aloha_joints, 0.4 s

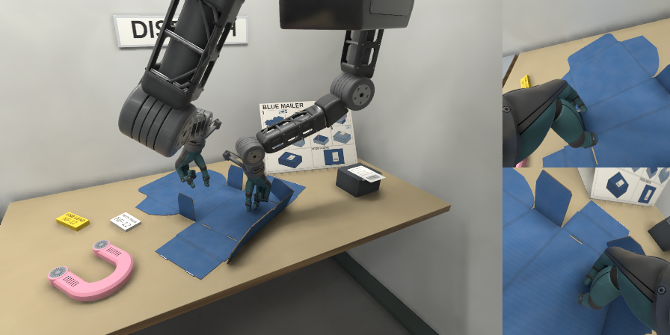R joints 0 7 -57 75 -6 -84 146, 256 -32 23, -1 34 -94, 3 -94 -34, 10, tips 15 29 125, 15 64 126, 6 44 75, -10 40 66. L joints 19 24 -63 88 13 -69 69, 393 70 111, -34 -9 -94, -93 -15 35, 28, tips 15 -17 124, 15 -77 125, 6 -43 74, -10 -40 66. Torso joints 626. Base. Camera -262 647 577, 55 -72 -43, -79 -61 0
[0.336, 0.417, -1.098, 1.537, 0.231, -1.209, 1.212, 0.29, 0.015, -0.017, 0.124, 0.015, -0.077, 0.125, 0.006, -0.043, 0.074, -0.010, -0.040, 0.066, 0.001, 0.117, -0.988, 1.310, -0.108, -1.461, 2.549, 0.10, 0.015, 0.029, 0.125, 0.015, 0.064, 0.126, 0.006, 0.044, 0.075, -0.010, 0.040, 0.066, 0.626, 0.000, 0.000, 0.000]

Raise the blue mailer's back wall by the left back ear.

[0.380, 0.532, -1.173, 1.629, 0.239, -1.069, 1.021, 0.29, 0.015, -0.017, 0.124, 0.015, -0.077, 0.125, 0.006, -0.043, 0.074, -0.010, -0.040, 0.066, 0.003, 0.115, -0.987, 1.284, -0.104, -1.436, 2.547, 0.21, 0.015, 0.030, 0.125, 0.013, 0.086, 0.127, 0.006, 0.044, 0.075, -0.010, 0.040, 0.067, 0.624, 0.000, 0.000, 0.000]
